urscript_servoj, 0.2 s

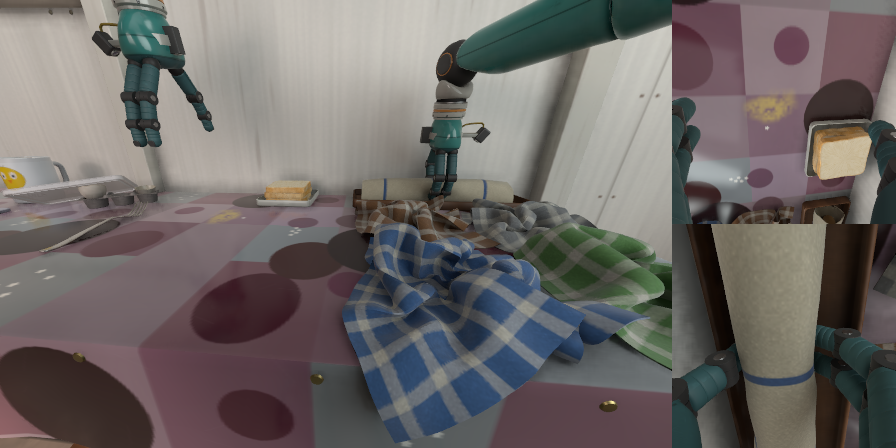R joints 114 38 -80 42 91 -80 -151, 717 -165 835, 14 -1 -99, -99 -1 -14, 41, tips 0 -33 145, 12 25 146, -12 25 147. L joints 116 82 -74 94 -83 88 39, 575 313 958, 17 0 -98, 98 -1 17, 126, tips 0 75 145, 12 -74 147, -12 -74 147. Torso joints 375. Base. Head 6 20. Camera 187 9 938, 93 9 -35, 10 -100 0
servoj([1.9854, 0.6661, -1.3921, 0.7387, 1.5823, -1.4017, -2.6406]) # right
rq_move(172) # right
set_thumb([0.000, -0.033, 0.145]) # right
set_index([0.012, 0.025, 0.146]) # right
set_middle([-0.012, 0.025, 0.147]) # right
servoj([2.0196, 1.4330, -1.2875, 1.6472, -1.4537, 1.5437, 0.6795]) # left
rq_move(0) # left
set_thumb([0.000, 0.075, 0.145]) # left
set_index([0.012, -0.074, 0.147]) # left
set_middle([-0.012, -0.074, 0.147]) # left
set_torso([0.375])
set_base([0.000, 0.000, 0.0000])
set_head([0.0985, 0.3523])

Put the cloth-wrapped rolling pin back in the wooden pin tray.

servoj([1.9802, 0.6666, -1.3913, 0.7422, 1.5792, -1.3972, -2.6380]) # right
rq_move(201) # right
set_thumb([0.000, 0.002, 0.130]) # right
set_index([0.012, -0.003, 0.136]) # right
set_middle([-0.012, -0.004, 0.135]) # right
servoj([2.0194, 1.4335, -1.2874, 1.6481, -1.4537, 1.5435, 0.6798]) # left
set_middle([-0.012, -0.075, 0.147]) # left
set_head([0.1003, 0.3513])
